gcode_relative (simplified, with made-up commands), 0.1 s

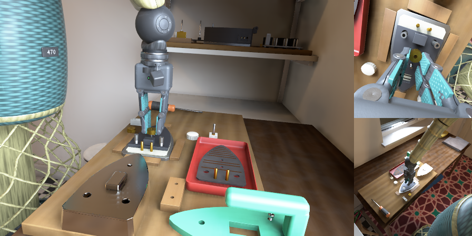R 566 -64 73, 1 0 -100, -98 -20 -1, 22. Camera 798 -593 280, -29 90 -31, 94 32 5

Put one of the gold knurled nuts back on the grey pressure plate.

G91 G1 X0.0 Y-0.1 Z-2.5 A0.0 B0.0 C0.0 S0.0
